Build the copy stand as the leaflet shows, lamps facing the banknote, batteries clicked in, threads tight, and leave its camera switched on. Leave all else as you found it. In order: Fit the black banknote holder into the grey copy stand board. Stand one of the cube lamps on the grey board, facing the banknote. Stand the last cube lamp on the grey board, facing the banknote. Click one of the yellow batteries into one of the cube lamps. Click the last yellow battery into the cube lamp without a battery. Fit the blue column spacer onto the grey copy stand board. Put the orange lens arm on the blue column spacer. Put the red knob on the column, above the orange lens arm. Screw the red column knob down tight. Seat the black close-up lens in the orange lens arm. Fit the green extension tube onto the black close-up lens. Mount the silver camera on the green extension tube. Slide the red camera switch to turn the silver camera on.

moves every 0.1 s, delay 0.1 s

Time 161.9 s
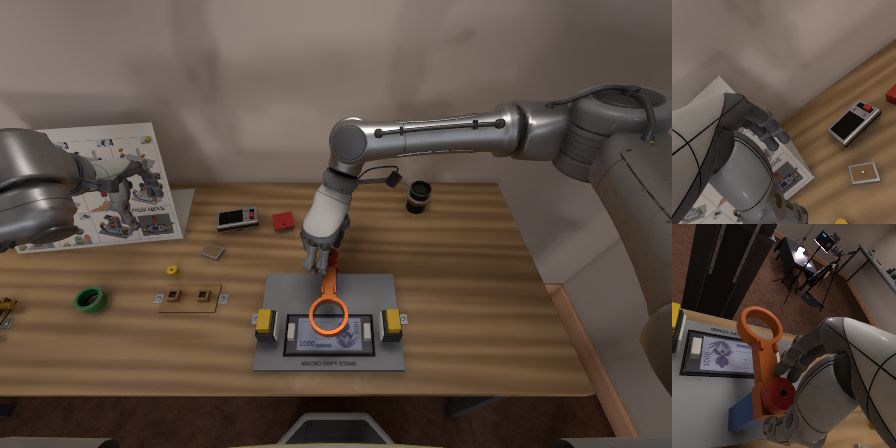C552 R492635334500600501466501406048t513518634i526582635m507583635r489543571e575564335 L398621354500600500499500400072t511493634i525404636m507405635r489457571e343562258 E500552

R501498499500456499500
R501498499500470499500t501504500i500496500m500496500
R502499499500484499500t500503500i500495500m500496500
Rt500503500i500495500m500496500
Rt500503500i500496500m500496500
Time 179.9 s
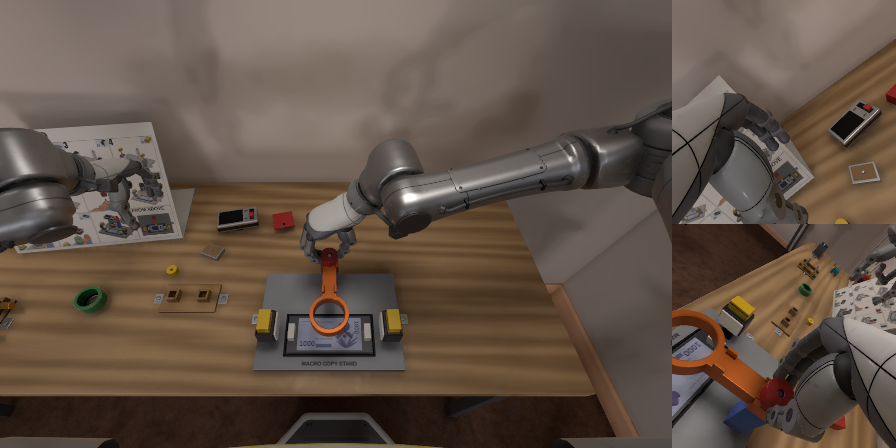C552 R492635335501600501400501492026t515528634i525571634m510570636r489546560e601562325 L398621354500600500499500400072t511493634i525404636m507405635r489457571e343562258 E500552

Rt501541483
R501500496500504500500t501540483
R501500495499512500500t501540483
R501499495499516500500t502541483
R501500495499517500500t502541483
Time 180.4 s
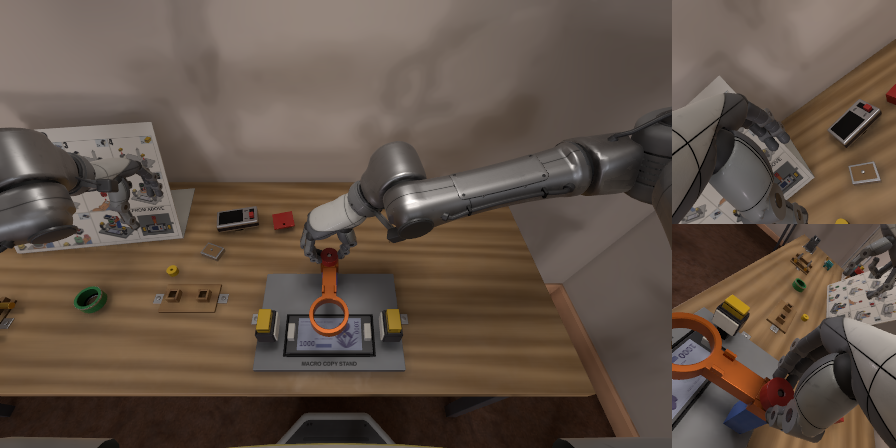C552 R492635335500600500400500503027t515528634i525571634m508571636r489546560e603567323 L398621354500600500499500400072t511493634i525404636m507405635r489457571e343562258 E500552

R501500494500518500500t502541483
R501500494500519500500t502541483
R500500495500519501500t502541482m497475488
R500499495500519501500t502541483
R500499495500516500500t502541482
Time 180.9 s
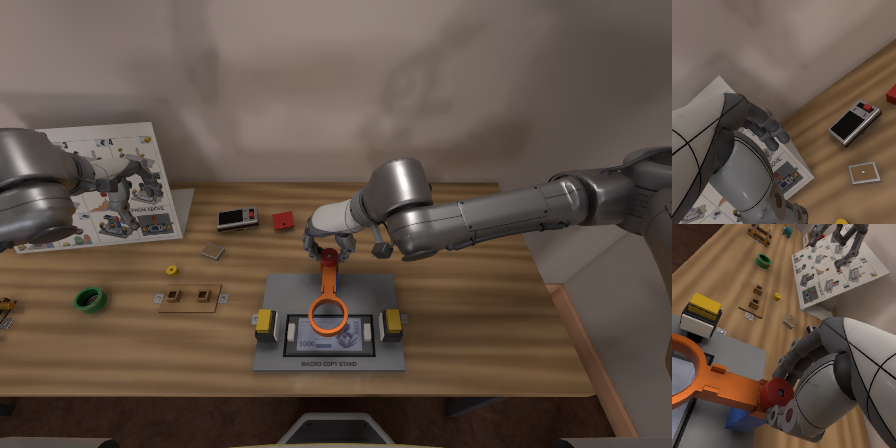C552 R492635334500600500406500534027t515528634i525571634m509572636r489546560e604579319 L398621354500600500499500400072t511493634i525404636m507405635r489457571e343561258 E500552

R501499497500511500500t502540483
R501499497500508500500t502540483i498488496
R501499498500507500500t502540483m496473487
R501500498500507500500t502540483
R501499497500508500500t502540482
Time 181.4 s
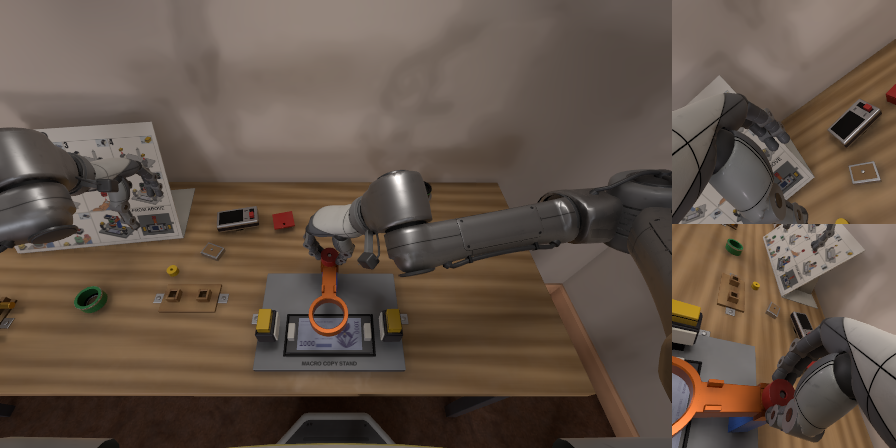C552 R492635334500600501413499549026t515528634i526570634m513572636r489546560e604584318 L398621354500600500499500400072t511493634i525404636m507405635r489457571e343562258 E500552

R501499497499511500500t503541483
R501499497499515500500t503540482i497489496
R501499497500513500500t503540483m492472487
Rt504540483i497490497
Rt504540483m492471486
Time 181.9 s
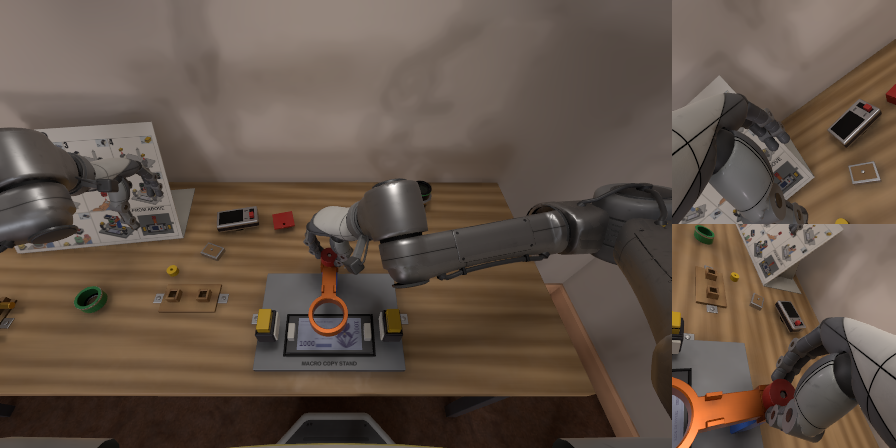C552 R492635334499600500423500564027t515529634i527569634m513573636r489546560e601589317 L398621354500600500499500400072t511493634i525404636m507405635r489457571e343562258 E500552

Rt504540483
Rt505540483
R501499499500506500500t504540483i497489496
R501499499500511499500t504540483
R501499499500514499500t504540483e490508502
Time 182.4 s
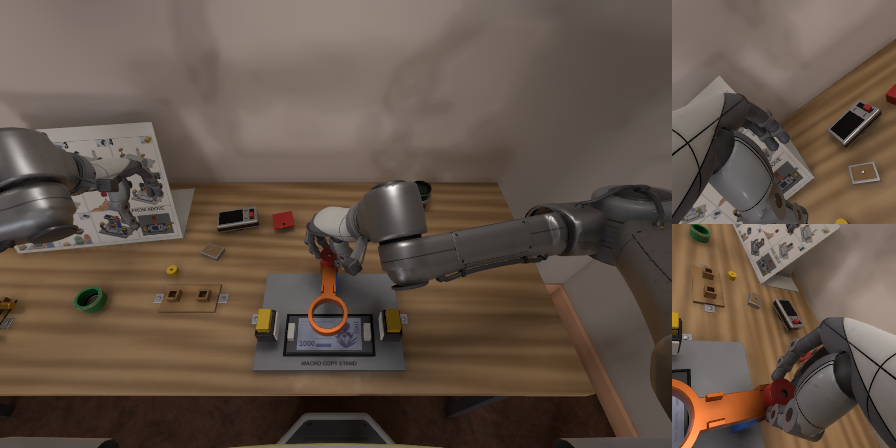C552 R492635334500600500425500566025t515529634i527570634m501570636r489546560e600591317 L398621354500600500499500400072t511493634i525404636m507405635r489457571e343562258 E500552

R501500499500515500500t504540483
R502500500501516500500t503539483m505472486
R503499501500515500500t503539483
R503499501500511500500t503538483
Rt503538483
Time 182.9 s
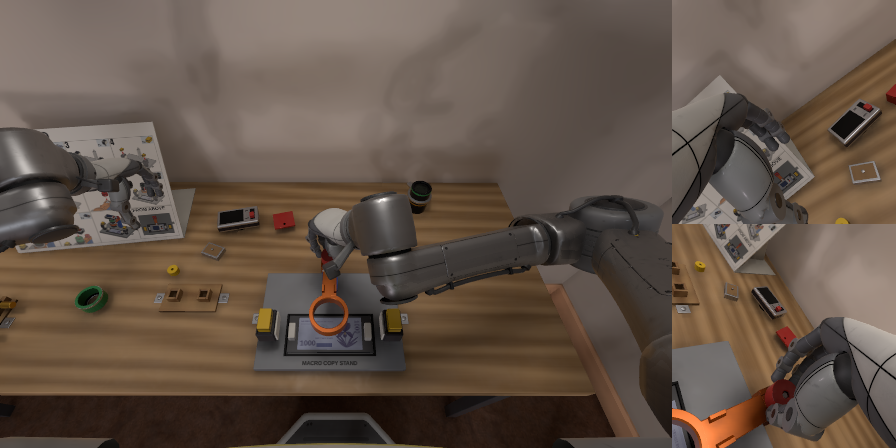C552 R492635334500600500442500582025t515530634i527570634m506572636r489546560e596596317 L399621354500600500499500400072t511493634i525404636m507405635r489457571e343562259 E500552

Rt503539483m499471486
Rt503539483
Rt503539483
R502500499500504499500t503539483
R503500500500509499500t503539483m501471485
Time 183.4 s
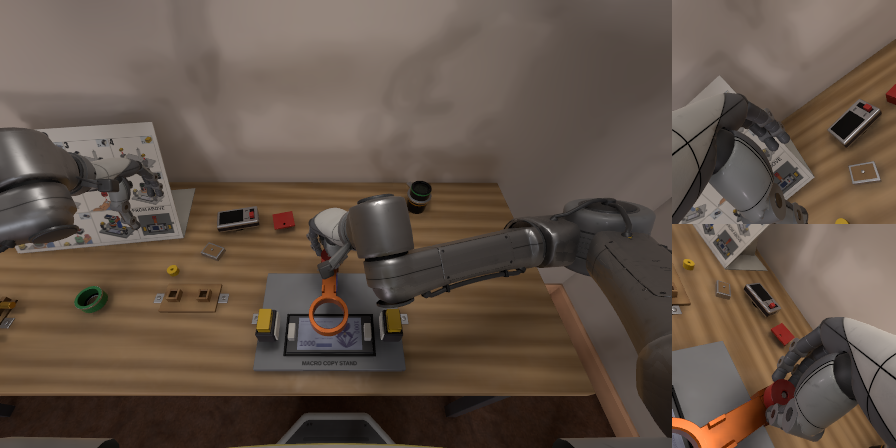C552 R492635334500600500444500583025t515530634i526570634m504572636r489546560e595596318 L398621354500600500499500400072t511493634i525404636m507405635r489457571e343562259 E500552

R503500500500513500500t502539483
R502500499500515500500t502539483
R502500499500512500500t502539483m497471486e488506502
R502500499500509500500t502539483
R502500499500507500500t503539483i497489497m495472487
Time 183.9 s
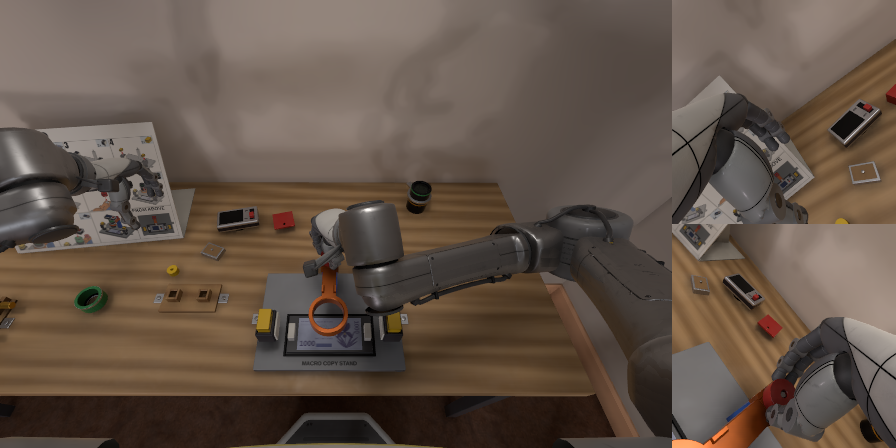C552 R492635334500600500461499592026t515529634i526570634m512573636r489546560e590600318 L398621354500600500499500400072t511493634i525404636m507405635r489457571e343562258 E500552

R501500498499506499500t503540483
R501500498499506499500t503540483
R501500498500506500500t503539483m493471486
R501500499500508500500t504539483
R501500499500511500500t504539483
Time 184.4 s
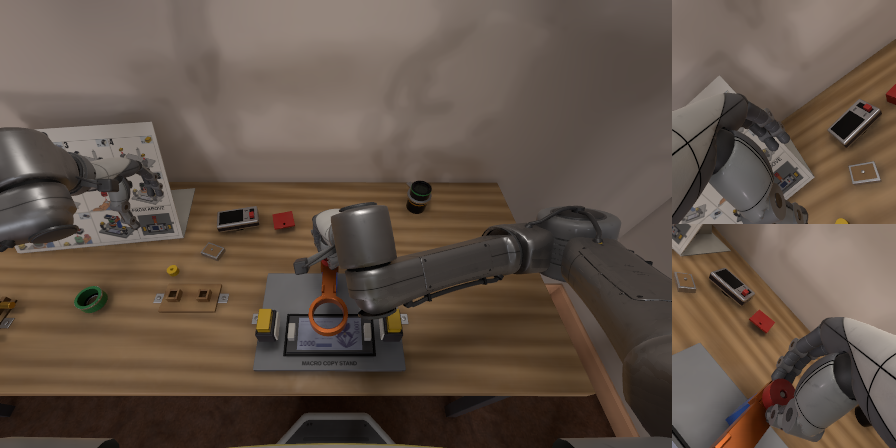C552 R492635334500600500470500595026t515529634i527570634m513573636r489546560e587602318 L398621354500600500499500400072t511493634i525404636m507405635r489457571e343562258 E500552

R501500498500510500500t504540483
Rt505540483
R502500499t505540483
Rt505540483
Rt506540483i496490497m492470485
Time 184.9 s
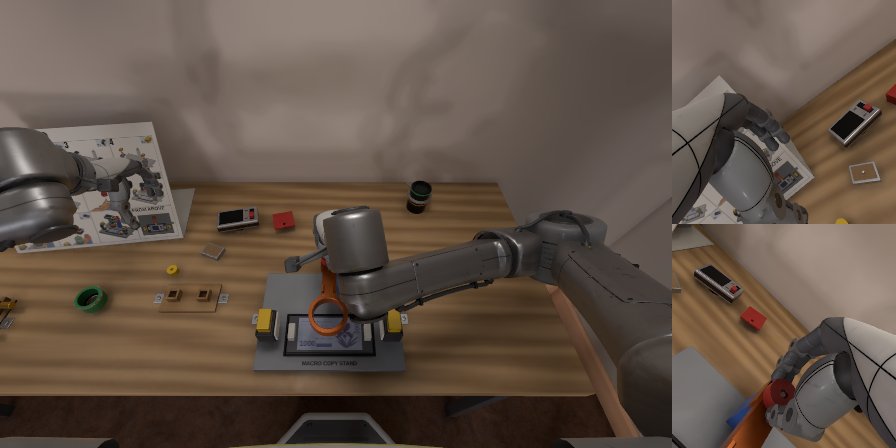C552 R492635334500600500478500597026t515529634i527569634m514574636r489546560e585603318 L398621354500600500499500400072t511493634i525404636m507405635r489457571e343562258 E500552

R502500499500506500500t506540483
R503500500500511500500t506540483m494469485
R504500500499514500500t506539483m500469484
R505500500499515499500t506538484m501468484e484507500
R505500500500511499500t505537484e488503501
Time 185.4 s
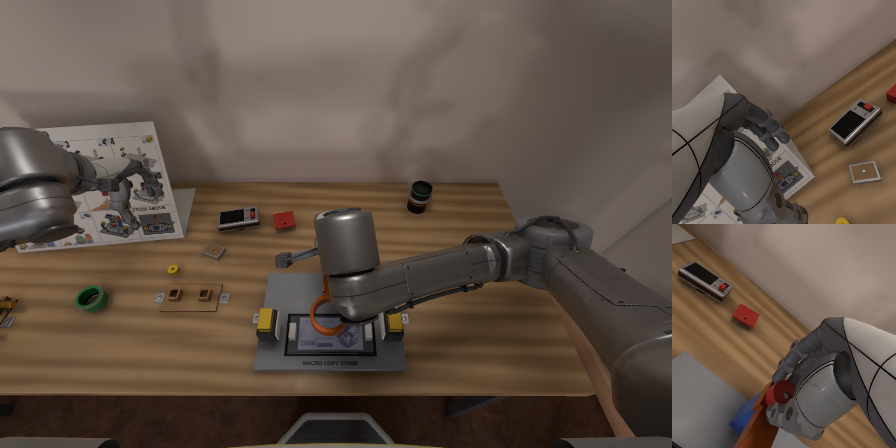C552 R492635334499600500493500600024t515531634i525568634m505574636r489546560e580607317 L399621354500600500499500400072t511493634i525404636m507405635r489457571e344562259 E500552

Rt505537484
Rt505537483i498492497
R506500500500503499500t505537483
Rt505537483
Rt504534487i498493498m499473488
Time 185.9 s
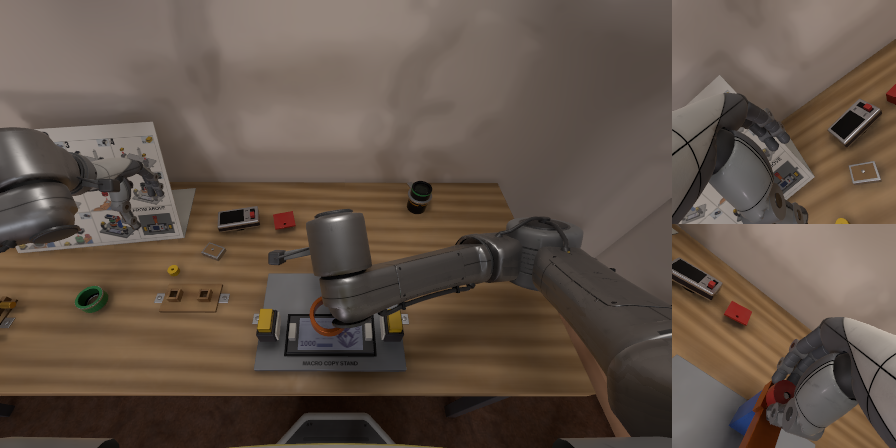C552 R492635334500600500497500600024t515531634i525568634m506574636r489546560e579607317 L399621354500600500499500400072t511493634i525404636m507405635r489457571e344562259 E500552

R505500500t502516495i499497499m500486495
R504500500500501500500t500499500i500501500m501500500
Rm501500500
Ri499501500m500501500
R503497499t500501500i499500500
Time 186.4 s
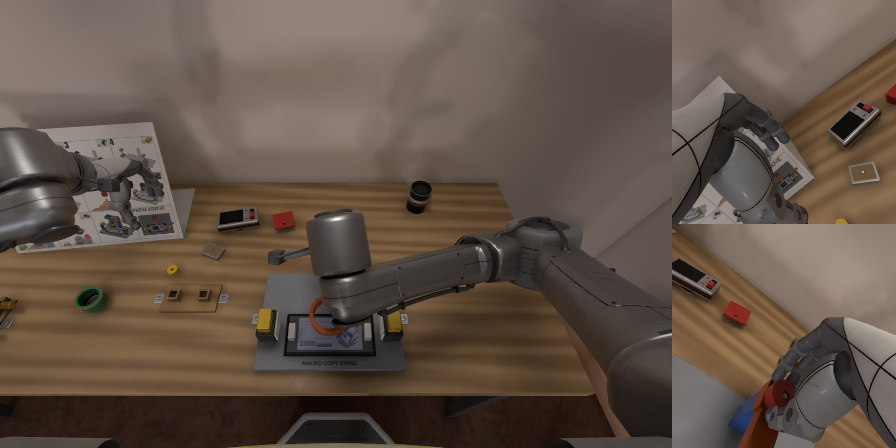C552 R492635335500600500498500600029t515528634i526571634m506575637r489546560e578607317 L399621354500600500499500400072t511493634i525404636m507405635r489457571e343562259 E500552

R502493500t500500499i499500500m500502500
R506488504500501500500t499495499i500504500m500504499r500499502
R511484509500503500500t499492499i500511500m501507499r500499506
R518483516500505500500t498489500i500515501m501508499r500497507e513484507
R525484524500507500500t498490501i500514501m501509500r500498507e523466513
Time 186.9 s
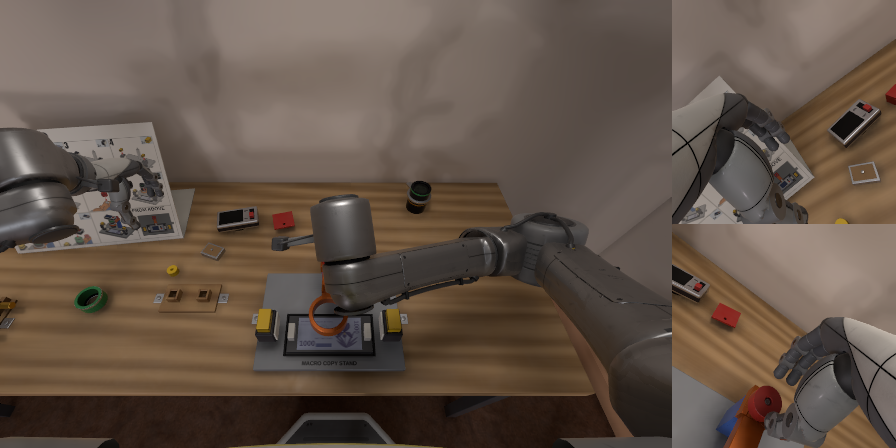C552 R496629339500600500502500600047t513519633i526582635m507582636r489544566e581603319 L398621354500600500499500400072t511493634i525404636m507405635r489457571e343562259 E500552

R531486530500508500500t498491501i500512501m500510500r500499505e532452515
R535488533500509500500t499492500i500511500m500510500e534450511
R536494534500510500500t499493500r500500502e530466502
R536499535500510500500i500503500e526483494
R536506534501510500500t500498500i500499500e522493491
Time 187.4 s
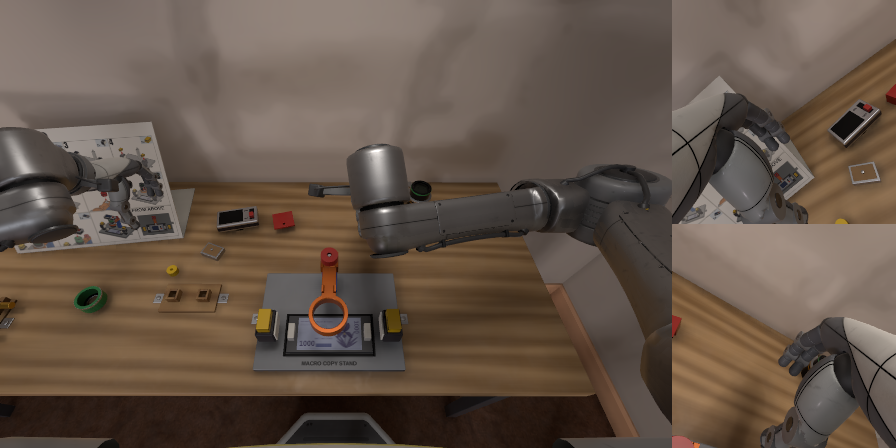C552 R513625357500600499519501598073t511506634i526597635m507595636r489543571e597584322 L398621354500600500499500400072t511493634i525404636m507405635r489457571e343562258 E500552

R537511534501510500500m500501500
R536514534501510500500
R536515535501510500500
R536516534501510500500
R536515534501510500500
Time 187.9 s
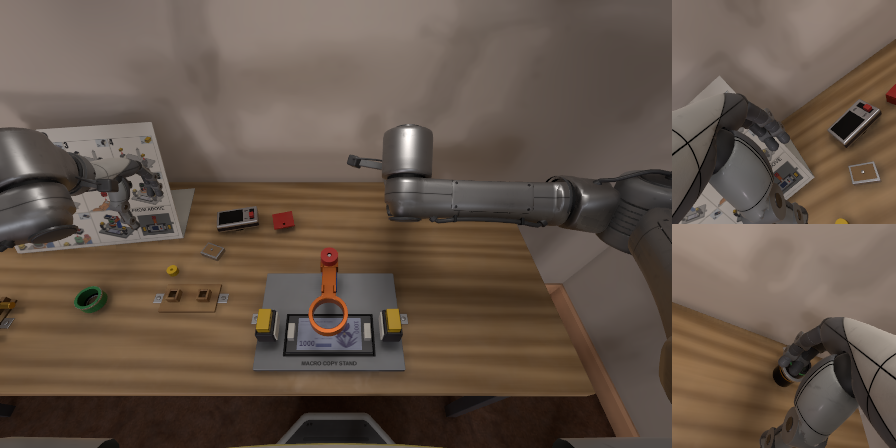C552 R532633376500600499537501593073t511506634i526596635m507596636r489543571e605584317 L398621354500600500499500400072t511493634i525404636m507405635r489457571e343562258 E500552

R536515534501510500500e505499497
R536516534501510500500e501505497
R534516532501509499500e497509498
R532518530500509499500
R526516524501507500500
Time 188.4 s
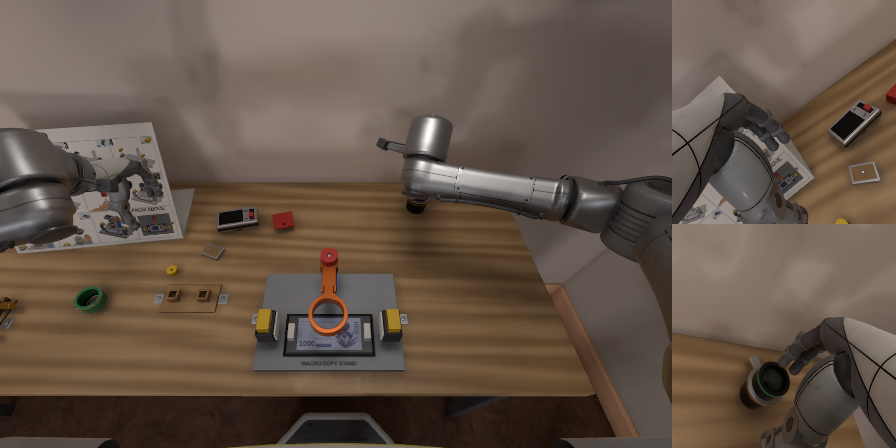C552 R551642395500600499553501585073t511506634i526596635m507596636r489543571e606586316 L398621354500600500499500400072t511493634i525404636m507405635r489457571e343562258 E500552

R519515517501505500500
R512512510501503500500
R505509504501502500500
R502504500
R501501499
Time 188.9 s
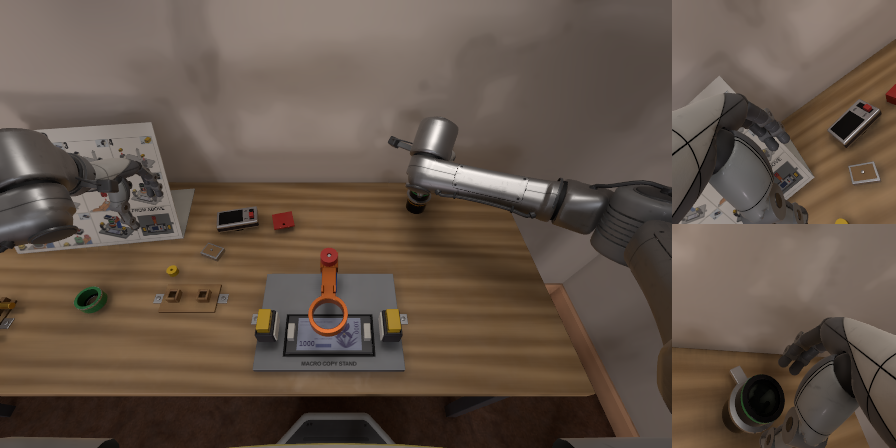C552 R556648400500600499558501581073t511506634i526596635m507596636r489543571e605588315 L398621354500600500499500400072t511493634i525404636m507405635r489457571e343562258 E500552

hold
hold
R498501500500499500500
R496503501t500501500i500498500m500498500
R496509502501498500500t501504500i500495500m500495500
R496514501i500495500
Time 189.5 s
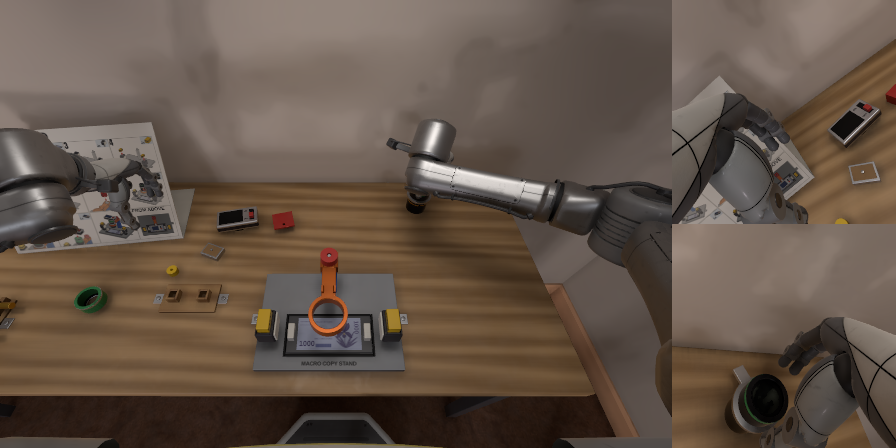C552 R555649401500600500557500582072t511507634i526595635m507595636r489543571e603590316 L398621354500600500499500400072t511493634i525404636m507405635r489457571e343562258 E500552

R498514500t501504500i500495500m500495500
R500511499t501504500i500495500m500495500
R501506498t501504500i500495500m500495500
R501502498t501504500i500495500m500494500
Rt501504500i500495500m500494500
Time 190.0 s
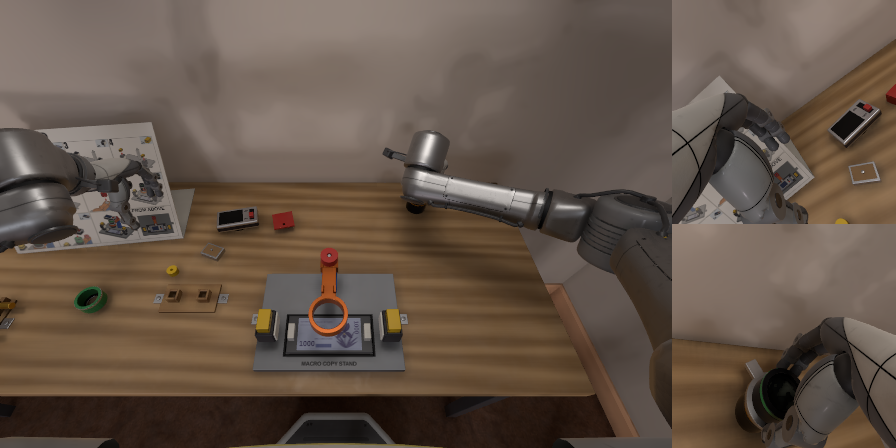C552 R554655401500600500556500583057t512513634i526586635m507586636r489543571e602592315 L398621354500600500499500400072t511493634i525404636m507405635r489457571e343562258 E500552

Rt501504500i500495500m500499499
Rt501504500i500495500
Rt500505500i500498500m500496499
Rt501514498i499494499m500491498r500501497
Rt501523496i499489498m500487497r500500497
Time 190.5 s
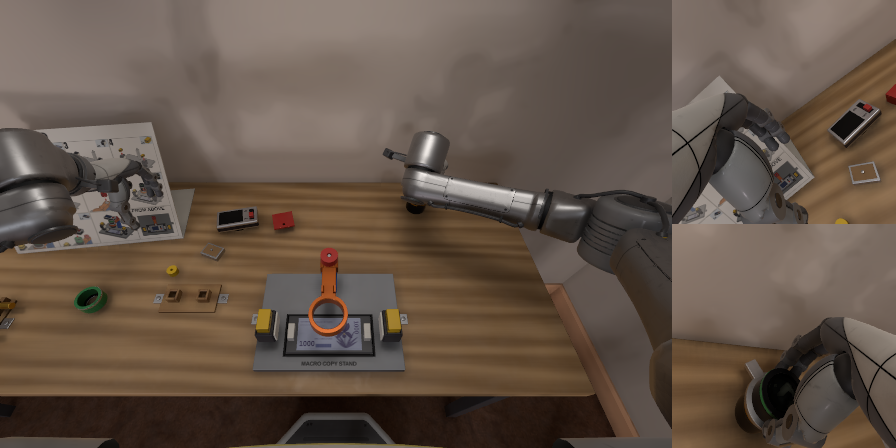C552 R554655401500600500556500583051t513516634i526583636m507584635r489543571e602592315 L398621354500600500499500400072t511493634i525404636m507405635r489457571e343562258 E500552

Rt502524495i499488498r500500497
Rt502525495i499487498m500486497r500500497
Rt502525495r500500497
Rt502525495r500500497
R501497499t502525495r500501497
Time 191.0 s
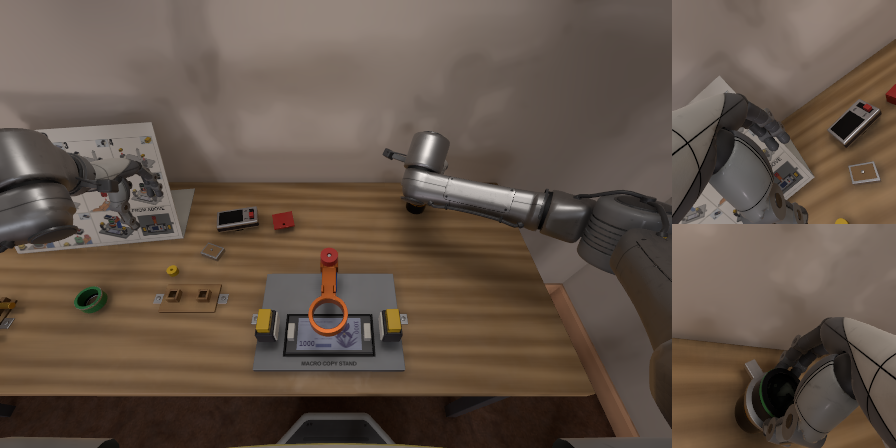C552 R554655401500600500556500583049t513517634i526582635m507582635r489544566e602592315 L398621354500600500499500400072t511493634i525404636m507405635r489457571e343562258 E500552

R501494499t502526495r500501497e500494503
R501487497t502525495r500501497
R500478492t502525495
R500471487t502525495r500501498
R500463483t502526495
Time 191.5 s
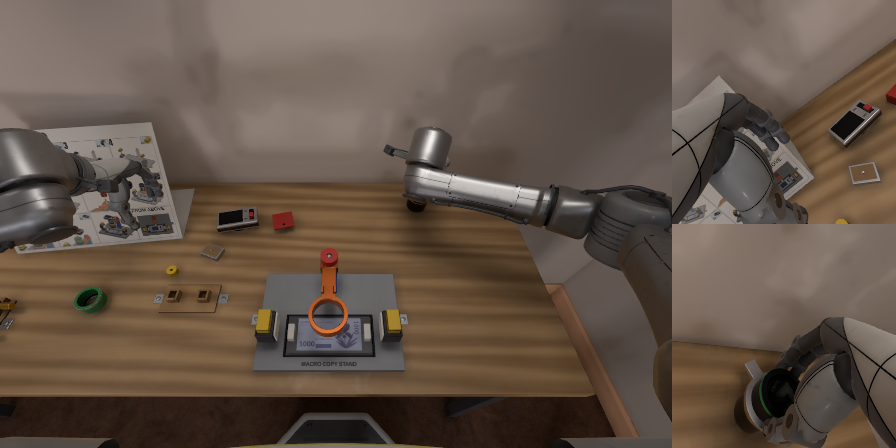C552 R554649399500600500556499583049t513517634i526582635m507582635r489545561e605589315 L398621354500600500499500400072t511493634i525404636m507405635r489457571e343562258 E500552

R500459479t502526495r500502499
R499458476t502526495e513481499
R499458475499500500500t502526495e512479500
R499457474t502526495e511481499
R499461476t502526495e509484499
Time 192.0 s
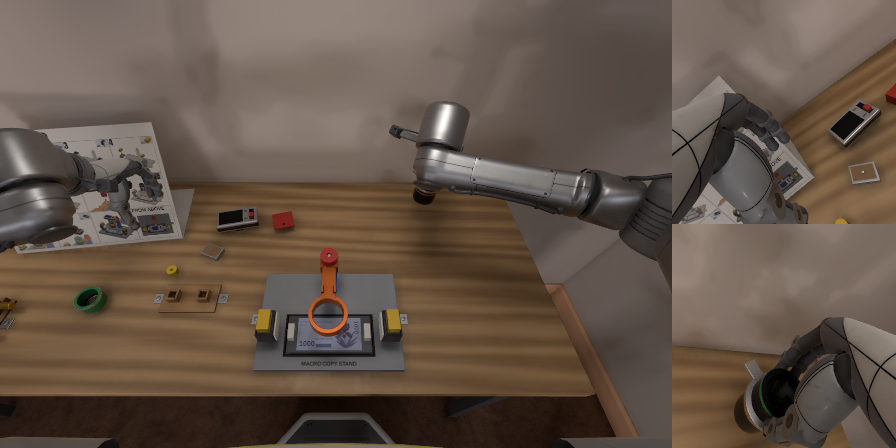C552 R553628387500600501556499583049t513517634i526582636m507582635r489547560e613579313 L398621354500600500499500400072t511493634i525404636m507405635r489457571e343562258 E500552

R499466480t502526495e506486500
R500474485t502526495e503489501
R500482489t502526495e502492501
R501489494t502526495e501494501
Rt502526495
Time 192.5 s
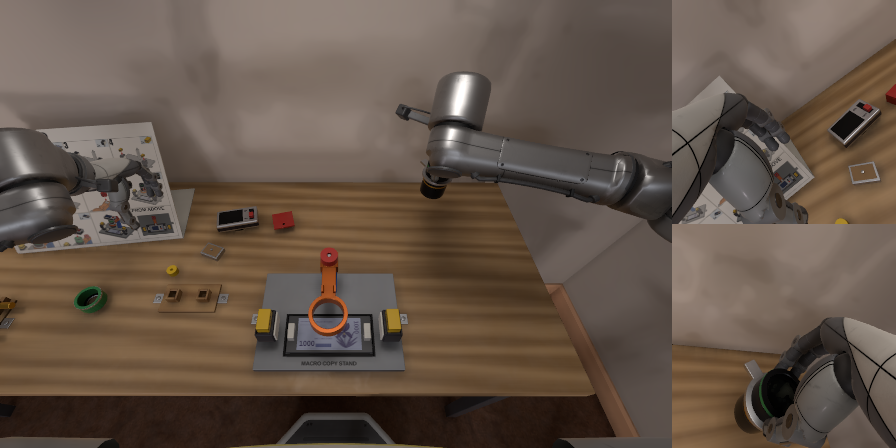C552 R553615379500600500556500583049t513517634i526582636m507582635r489547560e616574313 L398621354500600500499500400072t511493634i525404636m507405635r489457571e343561258 E500552

Rt502526495
R500499498t502526495
Rt502526495
Rt502526495 B499502499
Rt502526495 B496507496
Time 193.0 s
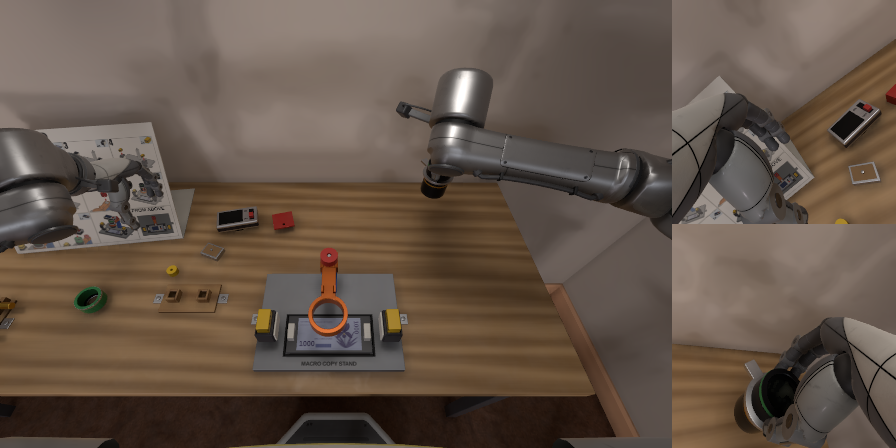C552 R553615379500600500556500583049t513517634i526582636m507582635r489547560e615574312 L398621354500600500499500400072t511493634i525404636m507405635r489457571e342562258 E500552

Rt502526495 B491514492
Rt502526495 B486521487
Rt502526495 B482529483
Rt502526495 B478536479
Rt502526495 B474541476
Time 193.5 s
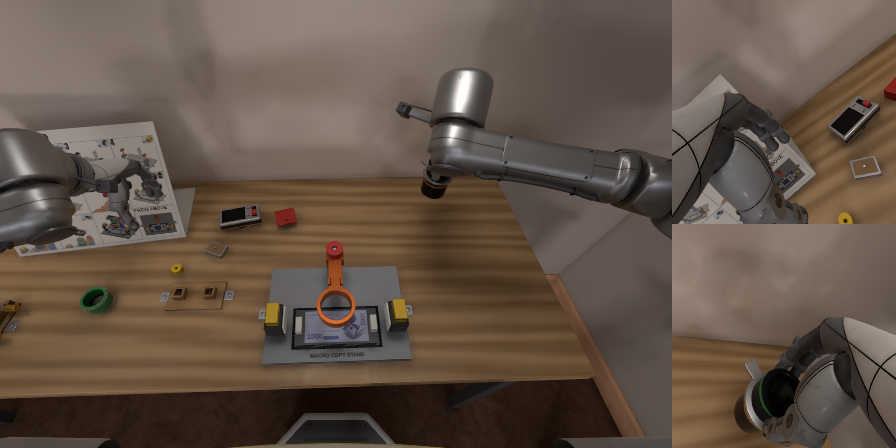C552 R553615379500600500556500583049t513517634i526582636m507582635r489547560e613574310 L398621354500600500499500400072t511493634i525404636m507405635r489457571e340561257 E500552

Rt502526495 B471546473
Rt502526495 B468551471
Rt502526495 B466555468
Rt502526495 B465557466
Rt503526495 B464560465
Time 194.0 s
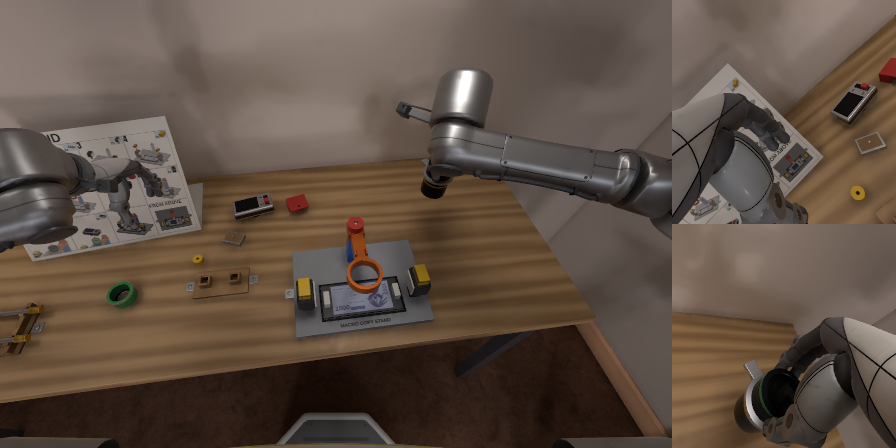C552 R553615379500600500556500583049t513517634i526582636m507582635r489547560e613574309 L398621354500600500499500400072t511493634i525404636m507405635r489457571e340562258 E500552

Rt503526495 B463561465
Rt503526495 B464560466
Rt503526495 B465558466
Rt503526495 B466556467
Rt503526495 B467554469
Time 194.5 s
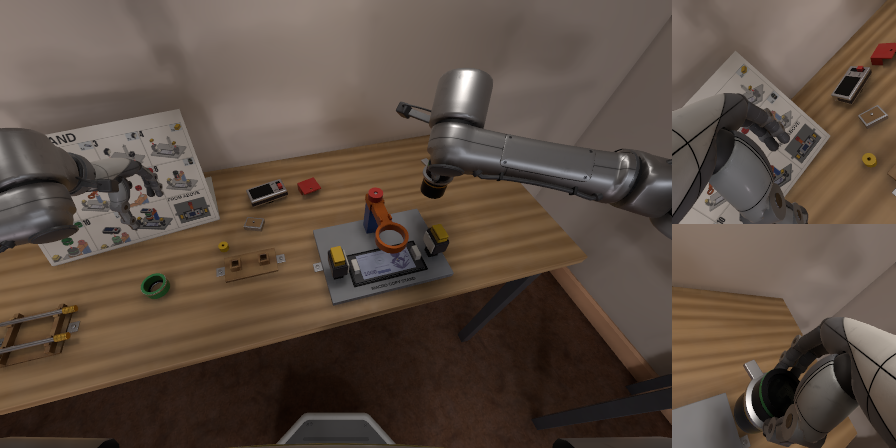C552 R553615379500600500556500583049t513517634i526582636m507582635r489547560e614574310 L398621354500600500499500400072t511493634i525404636m507405635r489457571e341562259 E500552

Rt503526495 B470549472
Rt503526495 B473544474
Rt503526495 B476538477
Rt503526495 B480532481
Rt503526495 B484526485
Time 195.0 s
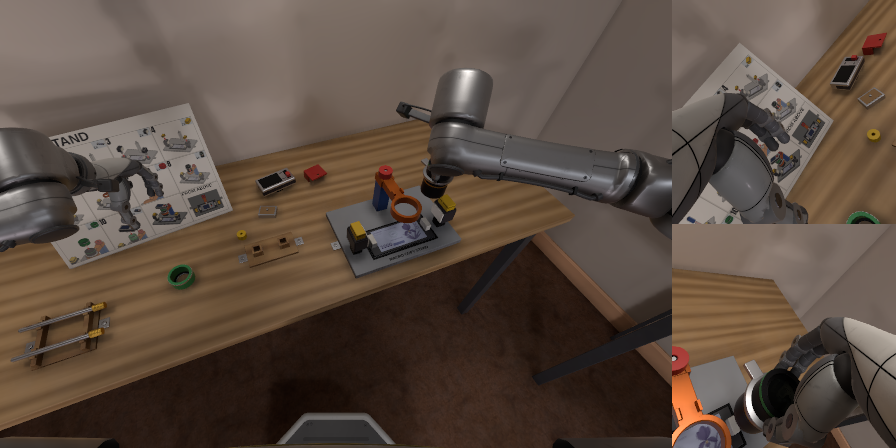C552 R553615379500600500556500583049t513517634i526582636m507582635r489547560e615574311 L399621354500600500499500400072t511493634i525404636m507405635r489457571e342562259 E500552

Rt503526495 B488519489
Rt503526495 B493510494
Rt503526495
Rt503526495
Rt503526495
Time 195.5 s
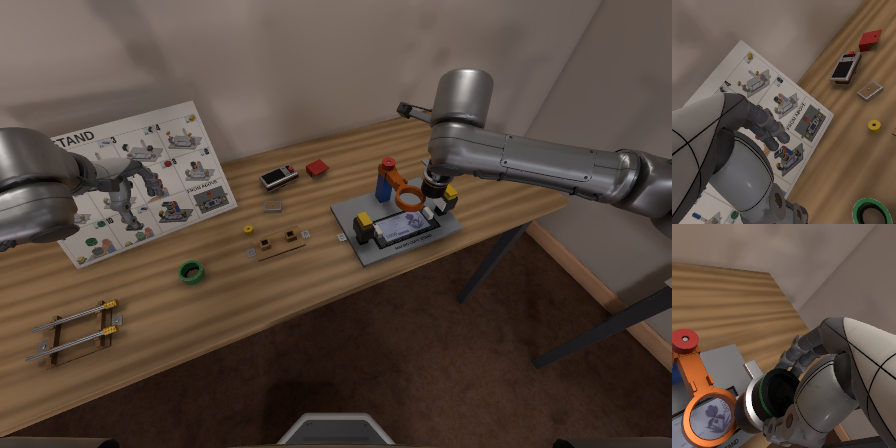C552 R553615379500600500556500583049t513517634i526582636m507582635r489547560e616574313 L399621354500600500499500400072t511493634i525404636m507405635r489457571e343562259 E500552

Rt503526495
Rt503526495
Rt503526495
Rt503526495
Rt503526495
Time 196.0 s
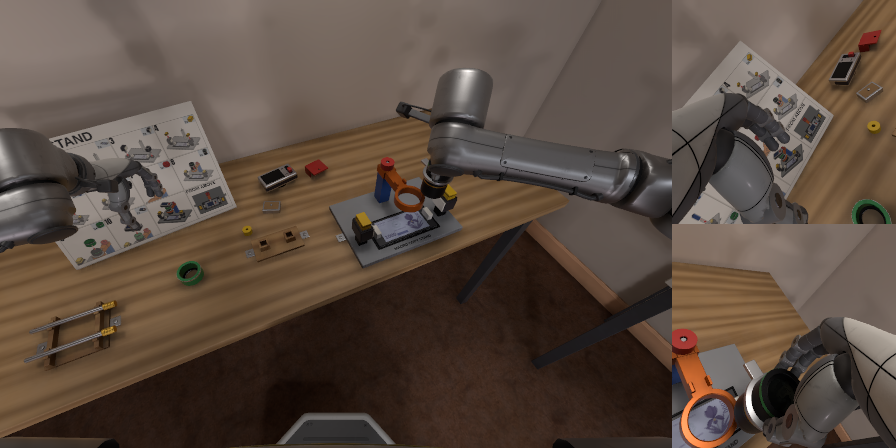C552 R553615379500600500556500583049t513517634i526582636m507582635r489547560e616574313 L398621354500600500499500400072t511493634i525404636m507405635r489457571e343562258 E500552

Rt503526495
Rt503526495
R499498498t503526495 L501500498
R495498499500501500500t503526495 L502505496
R489499500500502500500t503526495 L504513494
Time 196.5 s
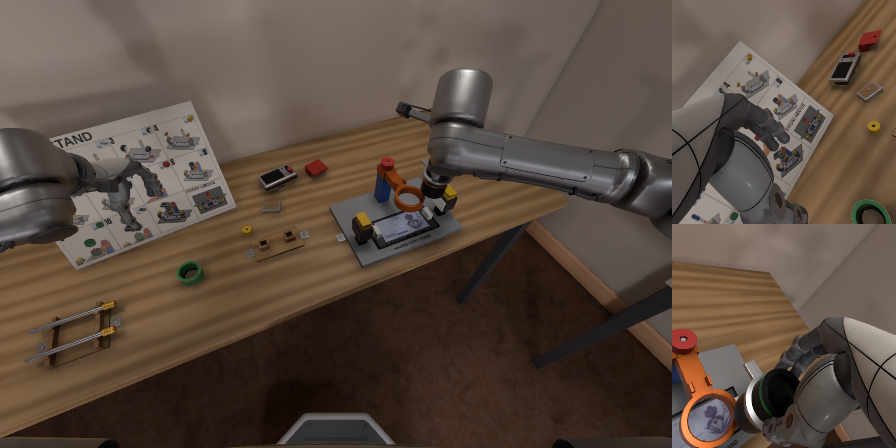C552 R552615379500600500556500583049t513517634i526582636m507582635r489547560e615574313 L398621354500600500499500400072t511493634i525404636m507405635r489457571e343562258 E500552

R483501501501503500500t503526495 L505524492
R480503501501503500500t503526495e483497514 L507533490
R480504501500503500500t503526495e484488515 L510541487
R483504500500502500500t503526495e486487513 L511547485
R490503499t503526495e491491508 L511548484
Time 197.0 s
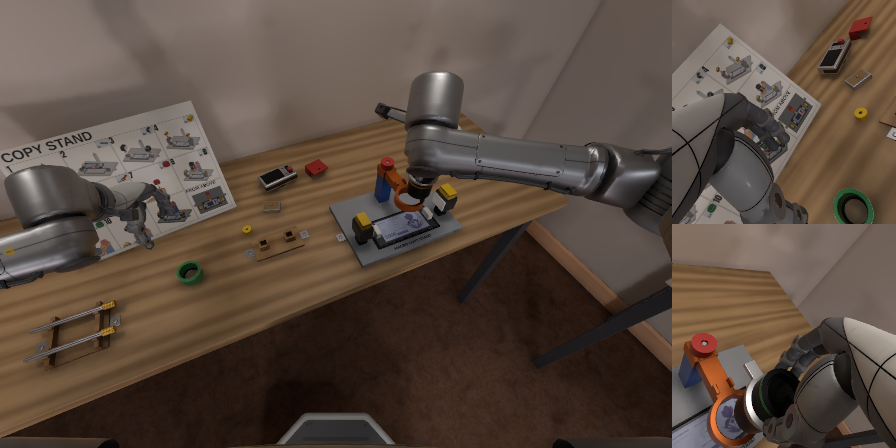C552 R543617380500600500561500579049t513517634i526582636m507582635r489547560e607572320 L402638349500600500499500400072t511493634i525404636m507405635r489457571e345577255 E500552

R496502499501501500500t503526495e494495505 L511544486
Rt503526495i498487498e498497502 L509537489
R501499499500500501500t503526495 L506529492
Rt503526495 L504518495
Rt503526495 L502509497
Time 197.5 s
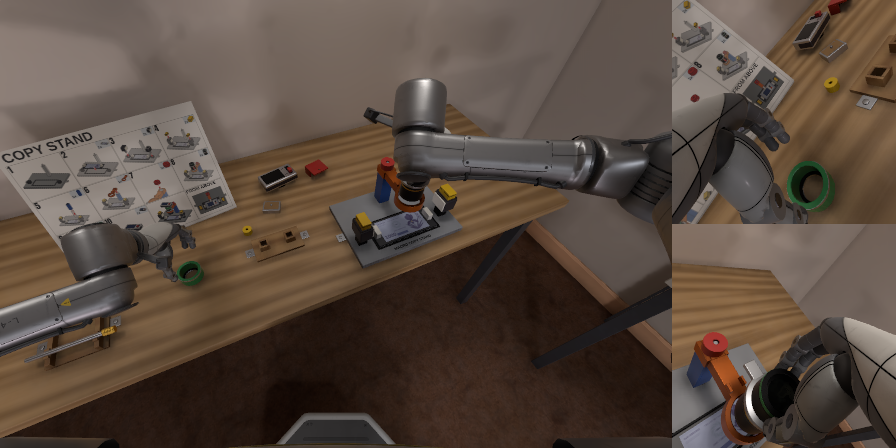C552 R541619380500600501561499579049t513517634i526581636m507582635r489547560e606571321 L406659344500600500499500400072t511493634i525404636m507405635r489457571e349592251 E500552

L501502499
L500500499
hold
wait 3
R501499498
R501501498500501499500
